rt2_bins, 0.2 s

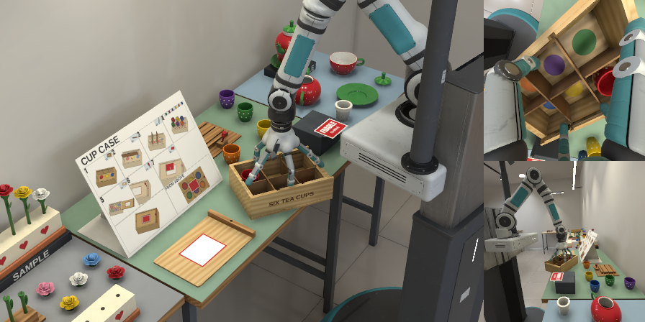R 373 211 79, 0 0 -100, 92 -39 0, 135, tips 0 -71 147, 113 -36 129, 45 62 147, -47 63 147, -112 -36 129. Base. Camera -849 1550 1435, 58 -56 -59, -70 -71 -1

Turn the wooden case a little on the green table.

0 128 128 128 128 128 128 0 128 136 132 128 128 128 126 121 130 129 124 129 128 128 128 128 128 128
